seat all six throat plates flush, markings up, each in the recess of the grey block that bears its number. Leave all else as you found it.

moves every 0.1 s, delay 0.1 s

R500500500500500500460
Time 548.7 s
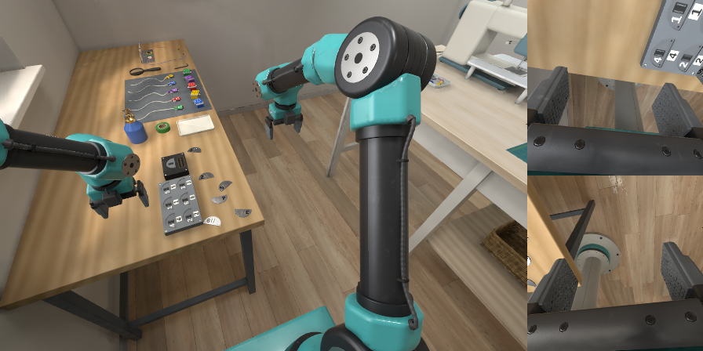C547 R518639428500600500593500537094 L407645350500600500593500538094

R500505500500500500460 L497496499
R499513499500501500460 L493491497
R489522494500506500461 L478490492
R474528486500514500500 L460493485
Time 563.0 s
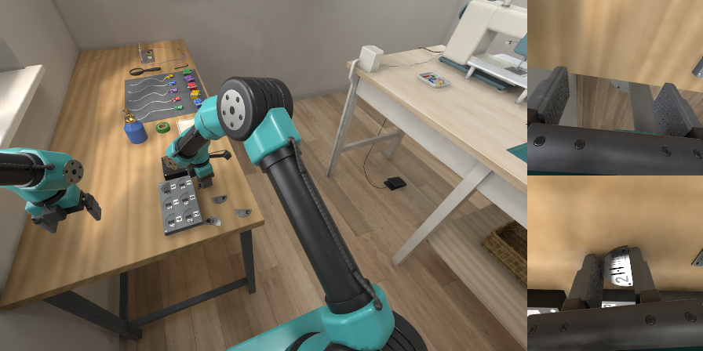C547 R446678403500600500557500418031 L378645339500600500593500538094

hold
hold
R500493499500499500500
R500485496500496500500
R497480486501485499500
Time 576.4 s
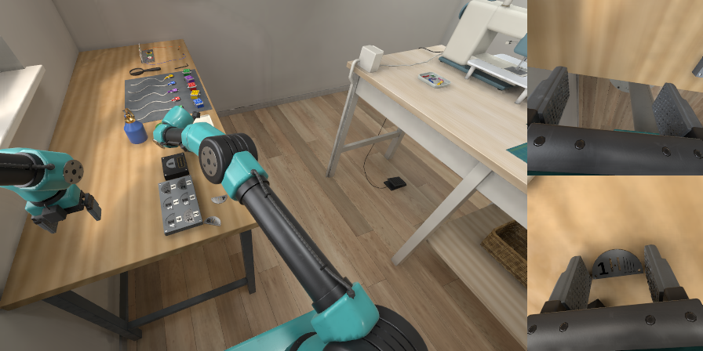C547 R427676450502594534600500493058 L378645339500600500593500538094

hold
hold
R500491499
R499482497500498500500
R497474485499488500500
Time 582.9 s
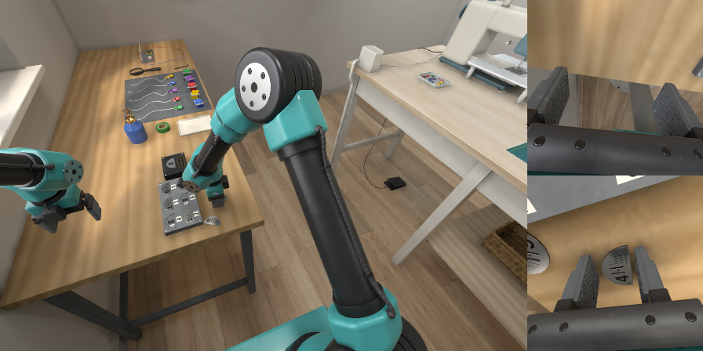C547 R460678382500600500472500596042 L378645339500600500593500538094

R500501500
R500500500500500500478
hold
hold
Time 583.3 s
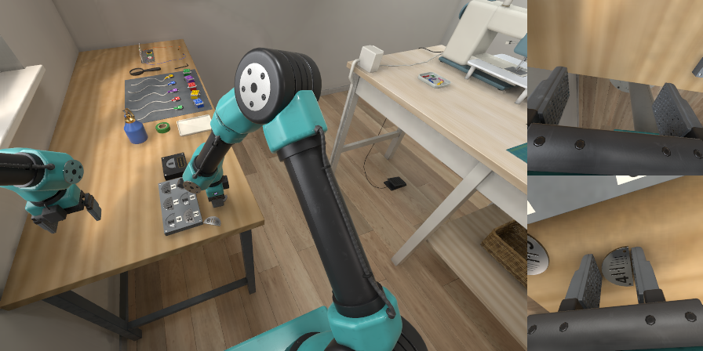C547 R460678382500600500472500596032 L378645339500600500593500538094

hold
hold
hold
R499492500500501500500
R496484498500505501500
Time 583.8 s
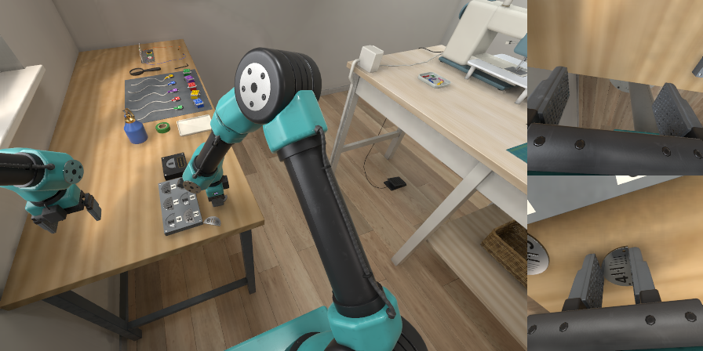C547 R460677382500600500472500596031 L378645339500600500593500538094

R486479491500517501500
R475480484500529501500
R467485481500538502500
R463491479500543503500
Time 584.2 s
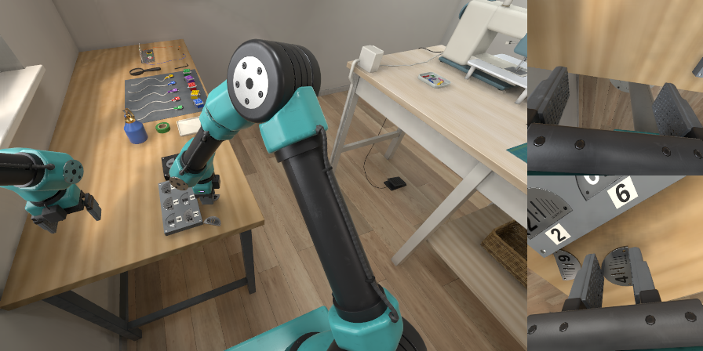C547 R452670378499600501504499600031 L378645339500600500593500538094

R463496478500544502500
R464498478501543502500
R467501480502540502500
R469502482502537502500
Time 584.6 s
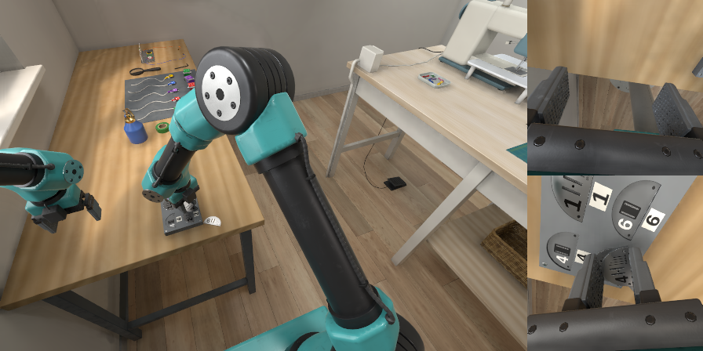C547 R437668368496600504564499577031 L378645339500600500593500538094

R473504485501532502500
R481506488501524501500
R488507492501517501500
R493507496501509500500
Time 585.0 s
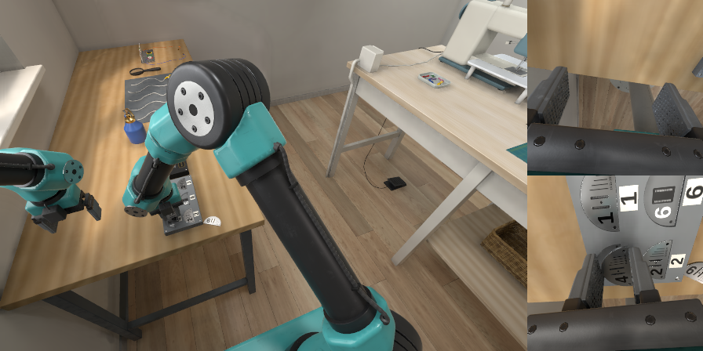C547 R426670362497600507590500543031 L378645339500600500593500538094

R497505499
hold
hold
R500502499
R500505499
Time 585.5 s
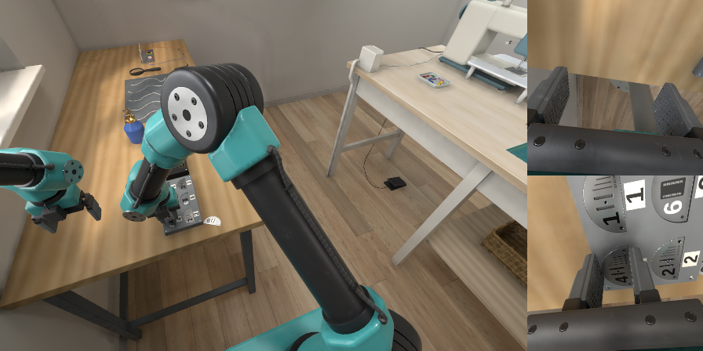C547 R425672361497600508593499538031 L378645339500600500593500538094

R500505499
R500504499
R501502498
R503500497
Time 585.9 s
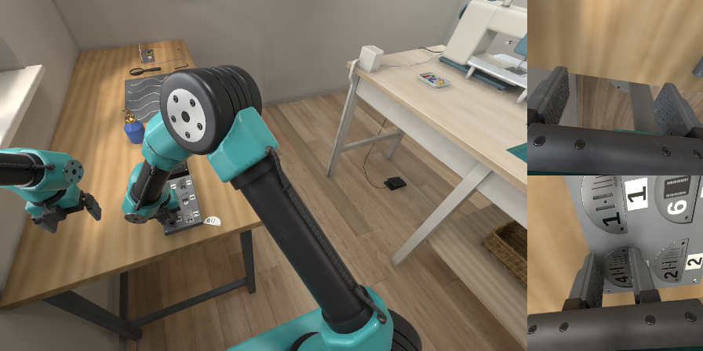C547 R425674361497600508592499538031 L378645339500600500593500538094

R503500497
R502500497
R501500498500500500500
hold
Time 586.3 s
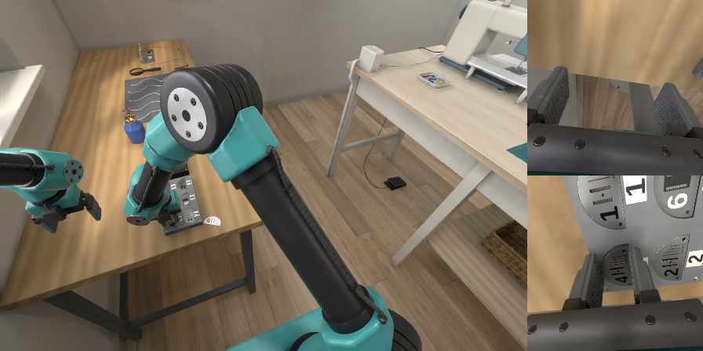C547 R426674360497600508593500538031 L378645339500600500593500538094

hold
R501500499499500500511
hold
hold
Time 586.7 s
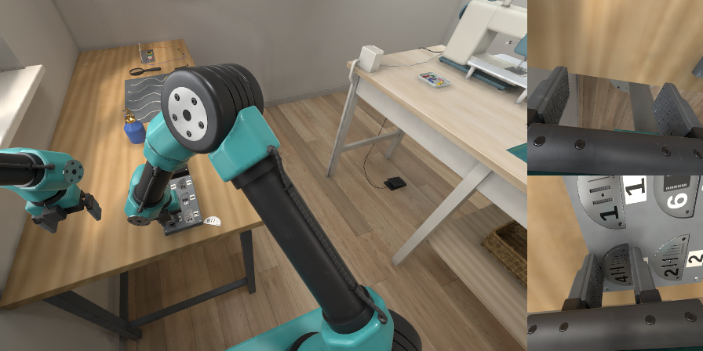C547 R426674359496600508593500538041 L378645339500600500593500538094

hold
hold
hold
R504493500500497499500
R510487500499492499500
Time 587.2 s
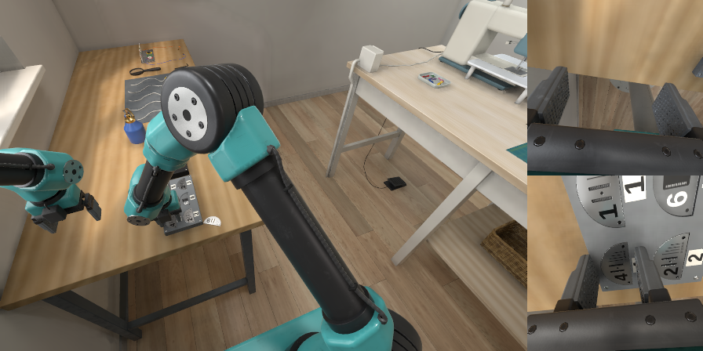C547 R426673359497600508592500538042 L378645339500600500593500538094

R523487501498481499500
R538490502498470499500
R547494502498463498500
R551499502497459497500
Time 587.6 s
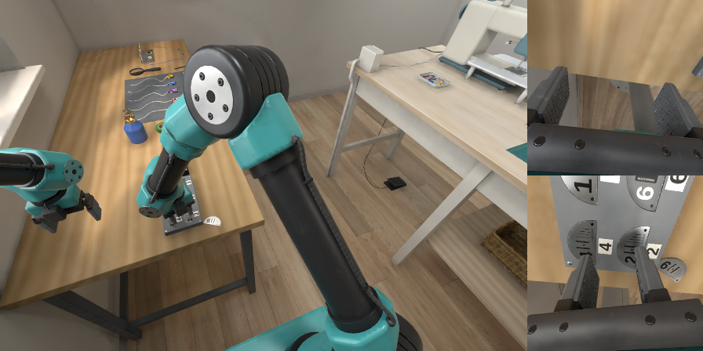C547 R439668360496600504573500568042 L378645339500600500593500538094

R549503503498460497500
R545506503499464497500
R531509501499475498500
R517510501499486499500
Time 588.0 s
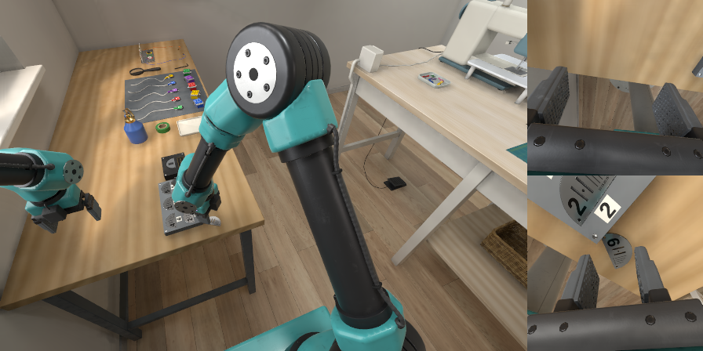C547 R460670361499600500523500597042 L378645339500600500593500538094

R507507500
R501503500
R500501500500500500500
R500500500
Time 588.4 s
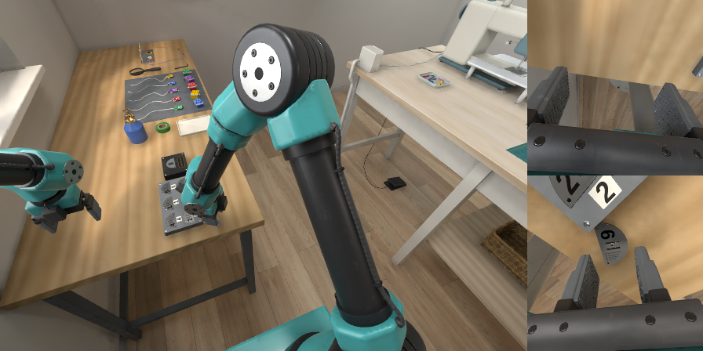C547 R462672361500600500518500598042 L378645339500600500593500538094

hold
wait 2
R500504500
R500509500
R499511500
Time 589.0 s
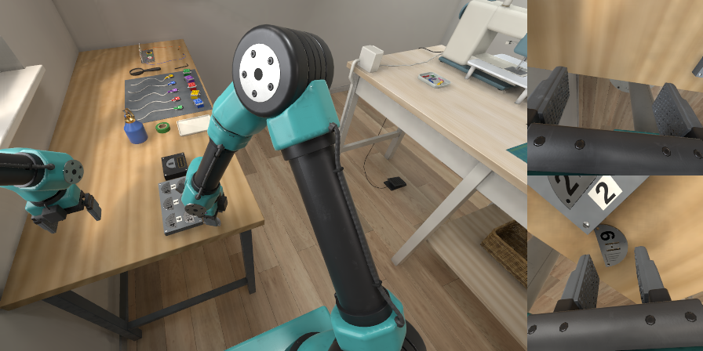C547 R462674361500600500518500598042 L378645339500600500593500538094

R499511500
R500510500
R500506500
R500502500
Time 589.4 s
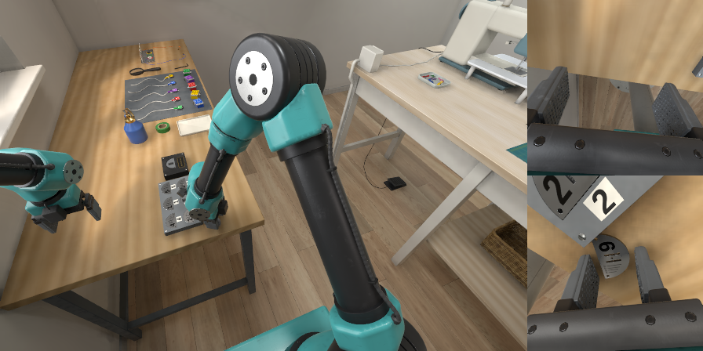C547 R461678361500600500518500598042 L378645339500600500593500538094

R500501500
hold
hold
R500500500500500500478
hold
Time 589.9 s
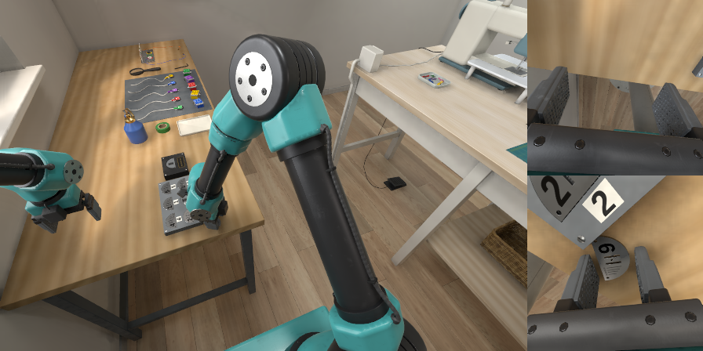C547 R461679361500600500518500598042 L378645339500600500593500538094

hold
hold
hold
hold
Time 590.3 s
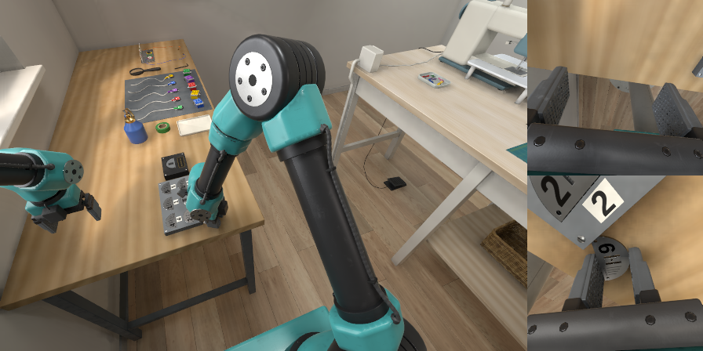C547 R461679361500600500518500598031 L378645339500600500593500538094

R500492500
R499482501500498500500
R496468503500492499500
R492459506500484499500
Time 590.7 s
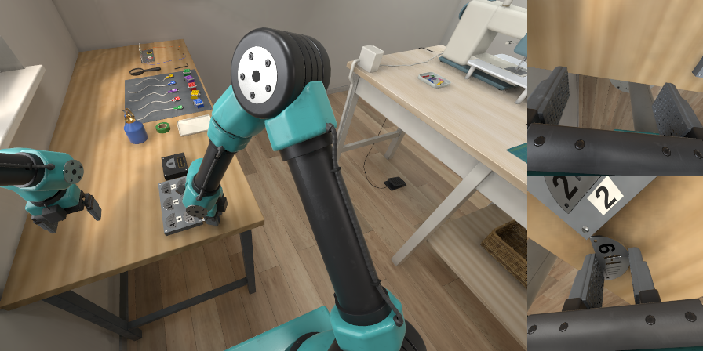C547 R461673362500600500515500599031 L378645339500600500593500538094

R487463509500472499500
R482474513500463498500
R479483515500458498500
R479489515500457498500
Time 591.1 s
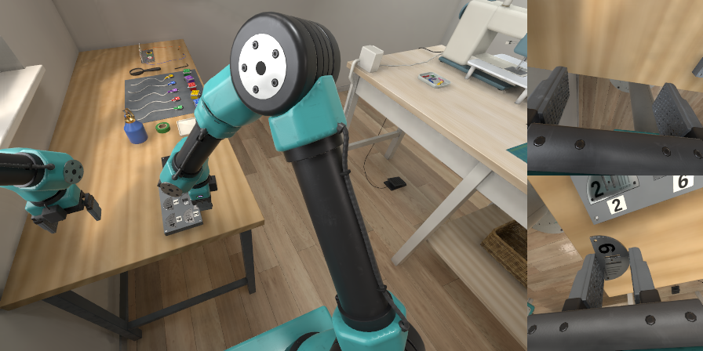C547 R453658367502600501461500592031 L378645339500600500593500538094

R480494515501458499500
R479497516501457499500
R479500516502456499500
R479502515502457499500
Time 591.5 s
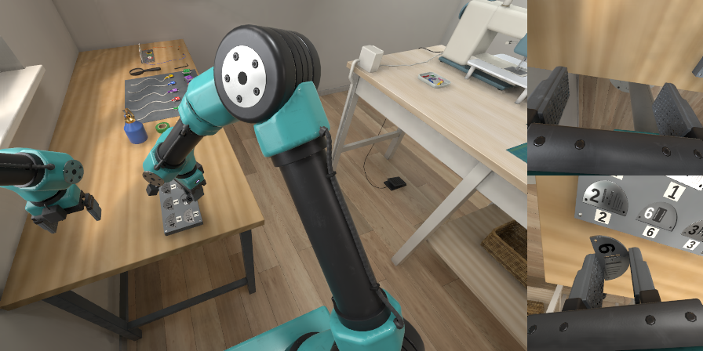C547 R444656374503600504413501550031 L378645339500600500593500538094

R479506515502458500500
R479509515501458500500
R481514514501460500500
R483518512502466501500
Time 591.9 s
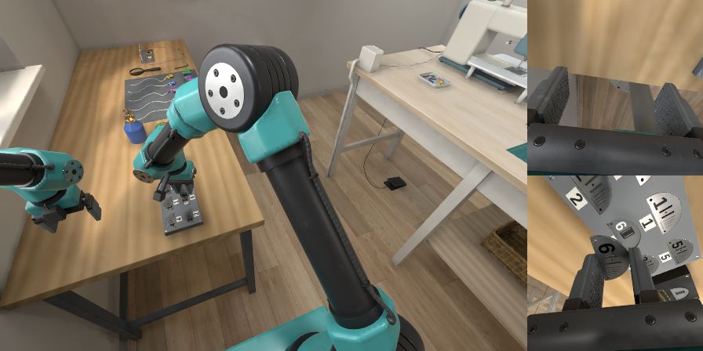C547 R435660380500600507401501489031 L378645339500600500593500538094

R487523509502475501500
R492525505501484500500
R497520502500492500500
R500513501
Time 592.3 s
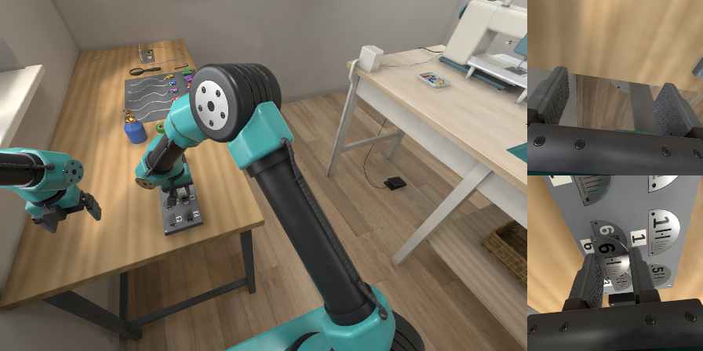C547 R431670383498600508408501462031 L378645339500600500593500538094

R500506500
R500502500
hold
hold
R500502501
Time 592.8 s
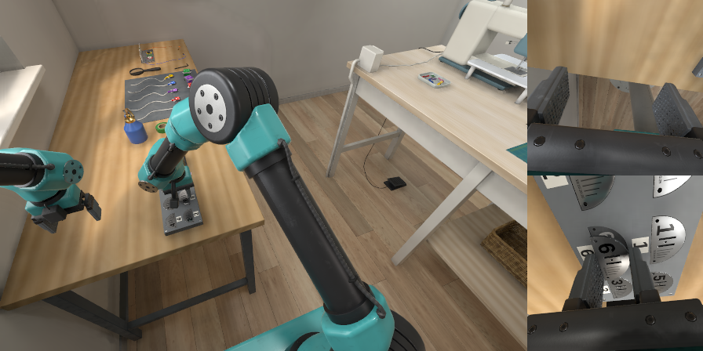C547 R431672383498600508408501462031 L378645339500600500593500538094

R500505501
R500505500
R500503500
R501502499
